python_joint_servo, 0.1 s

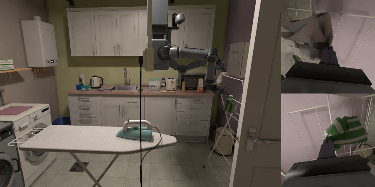R joints 90 27 -137 95 -11 -65 54, 645 -201 1133, 90 -15 -41, -40 7 -91, 2. L joints 54 -5 -15 64 -29 -80 -54, 759 59 1309, 60 -10 -80, 78 -13 61, 3. Torso joints 673. Base. Camera -308 -1613 1497, 9 97 -23, 100 -9 0
right.servo_j([1.573, 0.469, -2.392, 1.661, -0.192, -1.141, 0.949])
right.gripper.move(0.002)
left.servo_j([0.948, -0.091, -0.253, 1.120, -0.501, -1.388, -0.939])
left.gripper.move(0.003)
torso.move(0.673)
base.move(0.000, 0.000, 0.000)

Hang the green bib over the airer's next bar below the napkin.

right.servo_j([1.574, 0.469, -2.392, 1.661, -0.192, -1.140, 0.948])
right.gripper.move(0.003)
left.servo_j([0.954, -0.095, -0.247, 1.110, -0.503, -1.394, -0.942])
left.gripper.move(0.040)
